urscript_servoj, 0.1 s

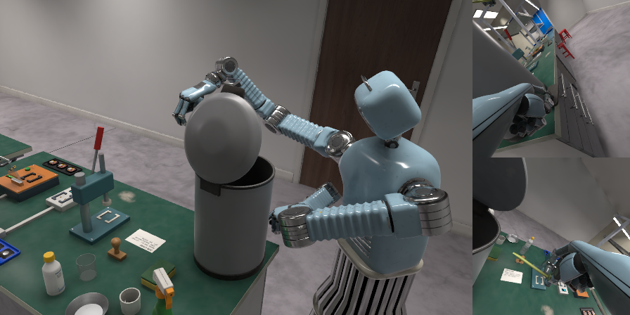R joints 48 81 11 77 88 -90 -17, 548 -452 398, 0 0 -100, 94 34 0, 1, tips 16 80 126, 26 96 127, 7 98 127, -10 64 58, -22 62 51. L joints 83 -10 -97 112 26 -105 112, 249 -225 34, -7 7 -100, -90 42 9, 0, tips 34 -119 86, 31 -168 126, 6 -63 69, -9 -58 63, -21 -58 57. Torso joints 329. Camera 732 729 840, -27 -86 -43, -96 27 6
servoj([0.8346, 1.4072, 0.1858, 1.3400, 1.5402, -1.5695, -0.2925]) # right
rq_move(254) # right
set_thumb([0.016, 0.080, 0.126]) # right
set_index([0.026, 0.096, 0.127]) # right
set_middle([0.007, 0.098, 0.127]) # right
set_ring([-0.010, 0.064, 0.058]) # right
set_little([-0.022, 0.062, 0.051]) # right
servoj([1.4420, -0.1674, -1.6895, 1.9606, 0.4615, -1.8321, 1.9631]) # left
rq_move(255) # left
set_thumb([0.034, -0.119, 0.086]) # left
set_index([0.031, -0.168, 0.126]) # left
set_middle([0.006, -0.063, 0.069]) # left
set_ring([-0.009, -0.058, 0.063]) # left
set_little([-0.021, -0.058, 0.057]) # left
set_torso([0.329])

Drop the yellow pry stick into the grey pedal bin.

servoj([0.8217, 1.4072, 0.1943, 1.3606, 1.5421, -1.5673, -0.2767]) # right
rq_move(255) # right
set_thumb([0.017, 0.088, 0.123]) # right
set_index([0.024, 0.091, 0.125]) # right
set_middle([0.006, 0.092, 0.125]) # right
set_ring([-0.010, 0.065, 0.057]) # right
set_little([-0.021, 0.062, 0.051]) # right
servoj([1.4340, -0.1596, -1.6756, 1.9394, 0.5002, -1.8037, 1.9332]) # left
set_index([0.033, -0.162, 0.129]) # left
set_middle([0.006, -0.062, 0.069]) # left
set_ring([-0.009, -0.058, 0.064]) # left
